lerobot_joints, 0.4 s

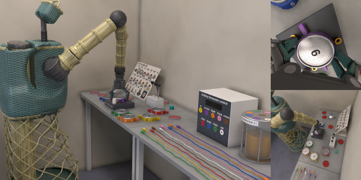R joints 133 11 29 121 -58 -33 23, 604 -62 65, 0 0 -100, 69 -72 0, 112. Torso joints 570. Base. Camera -618 -2487 780, 48 85 -23, 87 -49 2
{"j1.pos": 133.4, "j2.pos": 11.5, "j3.pos": 28.7, "j4.pos": 120.6, "j5.pos": -58.3, "j6.pos": -33.4, "j7.pos": 22.8, "grip.pos": 100, "t1.pos": 569.9, "forward.pos": 0.0, "left.pos": 0.0, "turn_left.pos": 0.0}

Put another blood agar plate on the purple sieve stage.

{"j1.pos": 135.7, "j2.pos": 12.4, "j3.pos": 30.9, "j4.pos": 120.6, "j5.pos": -55.5, "j6.pos": -36.5, "j7.pos": 21.2, "grip.pos": 88, "t1.pos": 569.9, "forward.pos": 0.2, "left.pos": 0.0, "turn_left.pos": 0.0}
